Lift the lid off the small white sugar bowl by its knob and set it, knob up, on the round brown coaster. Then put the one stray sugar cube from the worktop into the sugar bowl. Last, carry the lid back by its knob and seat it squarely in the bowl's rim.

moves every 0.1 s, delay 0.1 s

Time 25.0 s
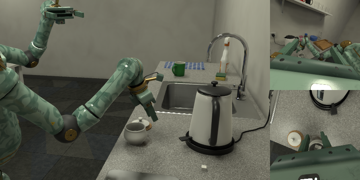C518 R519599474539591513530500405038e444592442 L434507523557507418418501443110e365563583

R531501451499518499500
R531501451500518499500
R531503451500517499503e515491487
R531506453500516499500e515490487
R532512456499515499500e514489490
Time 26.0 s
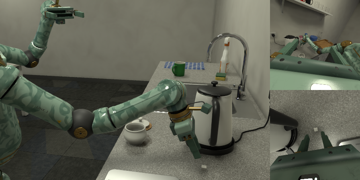C518 R550610430541591490476500403041e458583432 L434507523557507418418501443110e365563583

hold
hold
hold
hold
R504511499500501500497
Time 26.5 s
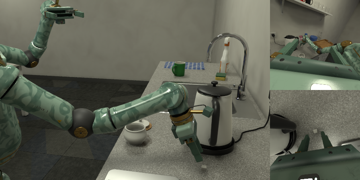C518 R551611429542590489475500403041e458582432 L434507523557507418418501443110e365563583

R508521497500502500490
R509522497
R507517497
R504511498
R502506499
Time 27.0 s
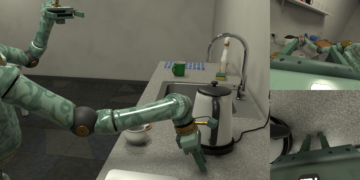C518 R554621428541590489473500404031e460581431 L434507523557507418418501443110e365563583

hold
hold
R500499499500500500482
hold
hold
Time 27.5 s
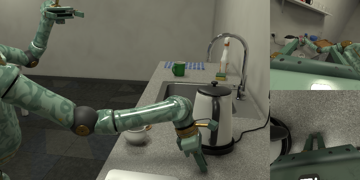C518 R555621428541590489473500404015e460580431 L434507523557507418418501443110e365563583

hold
R500499500500500500497
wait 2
R499500500
hold
R498497500
R493485502500499500500
R485471505500497500500
R476464511500495500500e489513500
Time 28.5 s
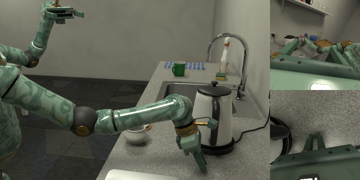C518 R553617429541590489474500403015e458582432 L434507523557507418418501443110e365563583

R469462516500493501500
R464468522500491501500
R462475527500491502500
R460483531500491502500
R459489533500490502500
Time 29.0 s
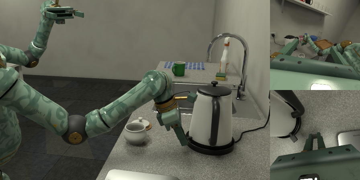C518 R538602438542590494486500401015e452589432 L434507523557507418418501443110e365563583

R458494535500490502500
R458497536500490502500e486513497
R458498535500490502500
R458499535500491502500
R459501535501491502500e479509515
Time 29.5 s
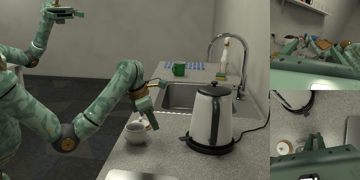C518 R514598458541591501506499400015e443597432 L434507523557507418418501443110e365563583

R461503533501492502500e466509538
R467505527500494501500e464507538
R476509519500496501500e471505524
R488506510500498501500e484502512
R496503503e494500504
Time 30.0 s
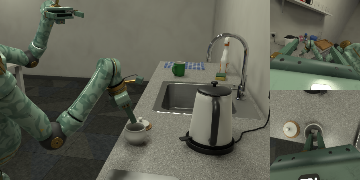C518 R498600472539592506516500401015e429600445 L434507524557507418418501443110e365563583

hold
hold
R504510501
R509520502
R511523501
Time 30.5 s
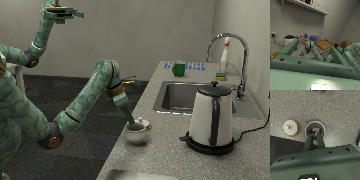C518 R498604473538592506517500401015e428601443 L434507523557507418418501443110e365563583

R509521502
R506516502
R504510501
R502505499
hold
